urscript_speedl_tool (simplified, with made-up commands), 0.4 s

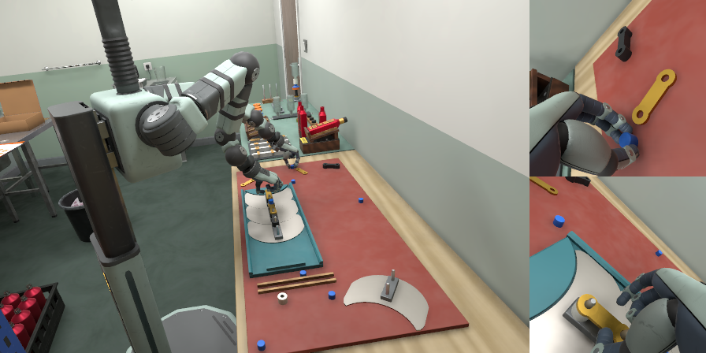R -42 573 1069, -3 99 16, 100 1 8, 19, tips 14 17 91, 14 61 92, 5 36 61, -8 34 54. L 56 610 1371, -1 100 0, -93 -1 -36, 10, tips 13 -28 104, 20 -51 105, 5 -51 105, -8 -34 54. Base. Camera 1434, -4 43 90, 99 10 0

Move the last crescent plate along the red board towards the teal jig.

right: speedl(in_tool([-0.143, 0.077, -0.072, -0.02, -0.07, 0.21]), a=5)
right: rq_move(196)
right: set_thumb([0.000, 0.000, 0.000])
right: set_index([0.000, 0.000, 0.000])
right: set_middle([0.000, 0.002, 0.003])
right: set_ring([0.000, 0.000, 0.000])
left: speedl(in_tool([0.058, 0.053, -0.068, 0.00, -0.01, 0.14]), a=5)
left: rq_move(255)
left: set_thumb([0.000, -0.003, 0.000])
left: set_index([-0.001, 0.003, -0.001])
left: set_middle([-0.002, 0.004, 0.000])
left: set_ring([0.000, 0.000, -0.003])
set_base([0.000, 0.000, 0.000])
